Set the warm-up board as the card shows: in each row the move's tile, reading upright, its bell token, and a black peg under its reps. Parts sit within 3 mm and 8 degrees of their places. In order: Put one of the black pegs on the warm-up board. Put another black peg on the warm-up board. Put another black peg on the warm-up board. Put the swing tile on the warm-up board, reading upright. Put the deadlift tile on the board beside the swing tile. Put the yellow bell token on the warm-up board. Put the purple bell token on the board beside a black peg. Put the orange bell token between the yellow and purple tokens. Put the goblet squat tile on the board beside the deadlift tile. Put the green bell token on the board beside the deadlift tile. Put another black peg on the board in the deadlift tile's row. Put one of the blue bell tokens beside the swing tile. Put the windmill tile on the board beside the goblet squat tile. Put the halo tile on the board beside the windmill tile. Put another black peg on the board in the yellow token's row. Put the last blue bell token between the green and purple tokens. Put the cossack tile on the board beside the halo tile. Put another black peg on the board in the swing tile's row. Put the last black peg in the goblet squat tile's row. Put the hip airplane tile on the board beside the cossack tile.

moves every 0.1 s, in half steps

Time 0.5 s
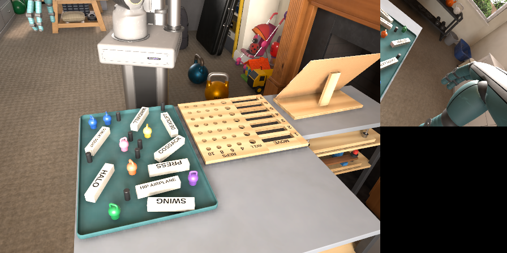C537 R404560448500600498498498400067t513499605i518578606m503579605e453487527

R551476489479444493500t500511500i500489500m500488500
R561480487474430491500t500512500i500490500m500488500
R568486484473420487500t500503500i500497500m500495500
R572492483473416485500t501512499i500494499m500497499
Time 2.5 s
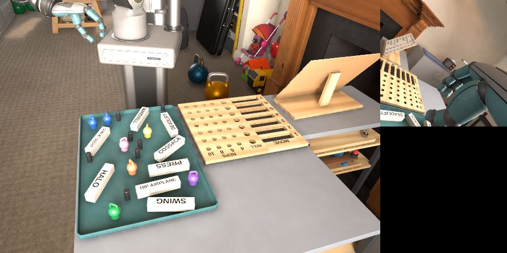C537 R440565439550586496584450479032t513517604i518562605m503562605e430495497

R500476471500504508500t501511498i500493499m500496499
R499474440501510518500t500502500i500498500m500498500
R501482410503514526500t500508499i500495499m500497499
R501500381506518534500t501519494i499487496m500492498
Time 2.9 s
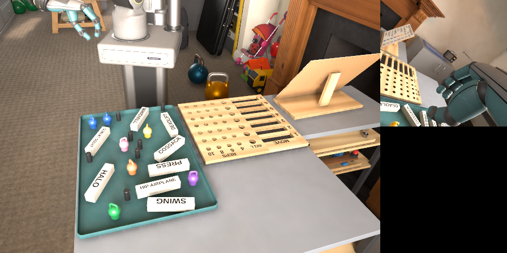C537 R440562430541591495588459475021t513524604i518556605m503558605e431495496

R502520364505520538500t500502500i500498500m500499500
R501544360505522540500t499493502i500504502m500501501
R502566364505522538500t499488503
R501586375506520536500i500504501
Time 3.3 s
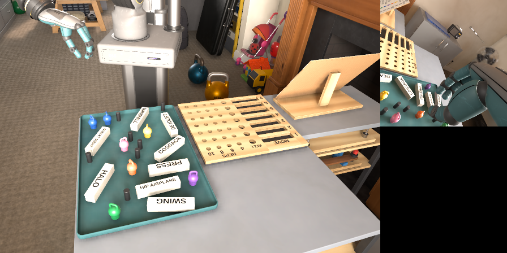C537 R439569409521598496591479464022t512522604i517557606m503558605e432500487

R501604387507518531500
R501620402506516527500
R499630417505514524500
R499640434504512520500
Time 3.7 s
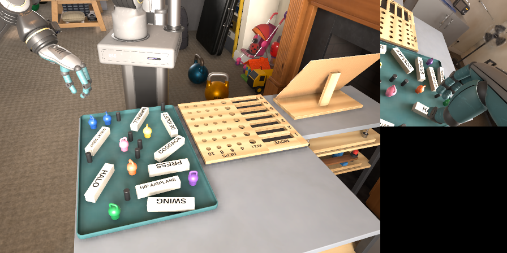C537 R439587394507600499590493456024t512521604i517558606m503558605e432511474

R500646448503508516500
R500648463503506512500
R499642475502504508500
R500624485
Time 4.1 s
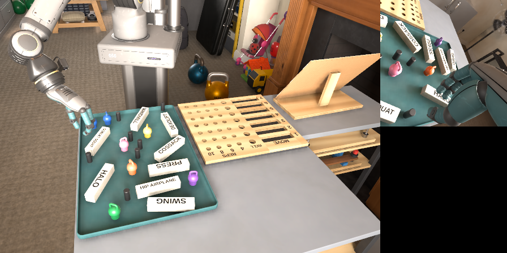C537 R439609388501600500588500453024t512521604i517558606m503558605e432525465

R498602492
R499566496
hold
hold
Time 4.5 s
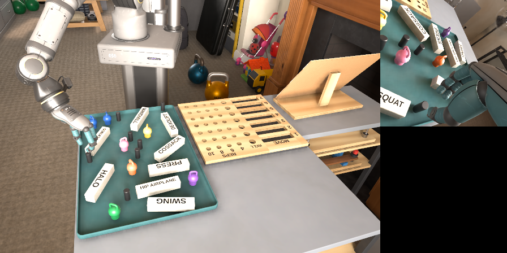C537 R439620387500600500588500453024t512521604i517558606m503558605e431533462

hold
hold
R499510502
R499522504500502500500
R499534504
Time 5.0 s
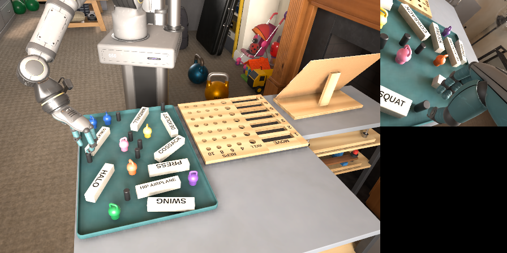C537 R439621387500600500588500453024t512521604i517558606m503558605e431534462

R499542502
R498538501
R498532501t500503500i500496500m500497500
R500520500t500505500i500494500m500495500
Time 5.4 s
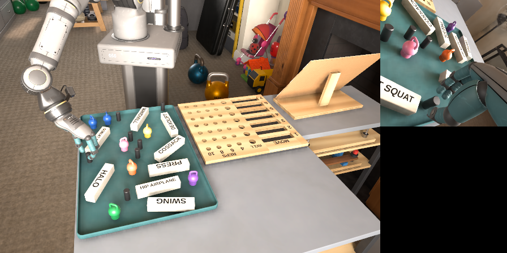C537 R439627387500600500588500452023t512521604i517557606m503557605e430538461

R501514502i500494500m500495500
Rt500504500i500493500m500495500
Rt500504500i500493500m500495500
Rt500504500i500493499m500495500
